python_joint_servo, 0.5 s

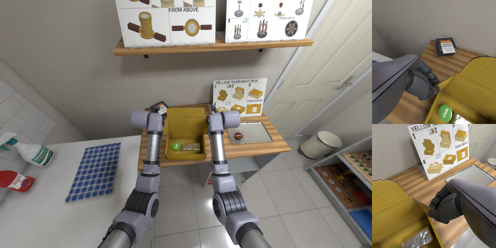R joints 44 -13 73 -11 -85 64, 701 -139 196, 18 55 -82, 67 -68 -31, 0, tips 15 38 124, 21 52 125, 5 53 124, -11 52 121, -29 50 110. L joints 44 -12 74 -11 -86 65, 699 145 197, 18 -55 -82, -66 -69 31, 0, tips 15 -38 124, 21 -52 125, 5 -53 124, -11 -52 121, -29 -51 109. Torso joints 652. Base. Head 0 50. Camera 237 0 766, 64 0 -77, 0 -100 0
right.servo_j([0.773, -0.224, 1.282, -0.189, -1.487, 1.123])
right.gripper.move(0.000)
right.move_thumb(0.015, 0.038, 0.124)
right.move_index(0.021, 0.052, 0.125)
right.move_middle(0.005, 0.053, 0.124)
right.move_ring(-0.011, 0.052, 0.121)
right.move_little(-0.029, 0.050, 0.110)
left.servo_j([0.768, -0.215, 1.296, -0.186, -1.497, 1.128])
left.gripper.move(0.000)
left.move_thumb(0.015, -0.038, 0.124)
left.move_index(0.021, -0.052, 0.125)
left.move_middle(0.005, -0.053, 0.124)
left.move_ring(-0.011, -0.052, 0.121)
left.move_little(-0.029, -0.051, 0.109)
torso.move(0.652)
base.move(0.000, 0.000, 0.000)
head.move(0.002, 0.873)

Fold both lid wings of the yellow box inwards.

right.servo_j([0.755, -0.229, 1.341, -0.091, -1.587, 1.240])
right.gripper.move(0.003)
right.move_thumb(0.015, 0.036, 0.123)
right.move_index(0.021, 0.055, 0.125)
right.move_middle(0.005, 0.056, 0.124)
right.move_ring(-0.011, 0.056, 0.121)
right.move_little(-0.030, 0.053, 0.109)
left.servo_j([0.753, -0.219, 1.351, -0.085, -1.598, 1.249])
left.gripper.move(0.003)
left.move_thumb(0.014, -0.036, 0.123)
left.move_index(0.021, -0.055, 0.124)
left.move_middle(0.005, -0.056, 0.125)
left.move_ring(-0.011, -0.055, 0.121)
left.move_little(-0.030, -0.054, 0.109)
